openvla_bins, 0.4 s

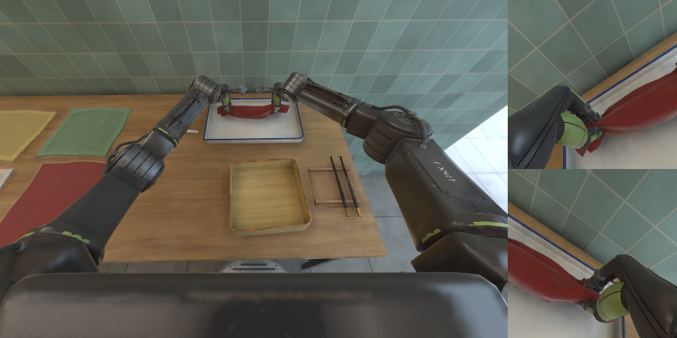R 88 -258 760, -8 38 92, -1 -92 38, 6, tips 15 31 124, 24 51 125, 5 52 125, -10 43 56, -22 42 51. L -109 -257 768, 8 38 92, 1 93 -38, 0, tips 16 -36 125, 25 -49 125, 4 -48 125, -10 -43 56, -22 -42 51. Base. Head 0 57. Camera 554, 0 -54 -84

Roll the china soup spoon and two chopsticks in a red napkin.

128 131 133 129 128 128 1 128 129 128 127 126 128 128 127 128 128 128 128 128 128 128 128 131 133 128 128 128 1 128 128 128 128 128 128 128 128 128 128 128 128 128 128 128 128 128 128 128 128
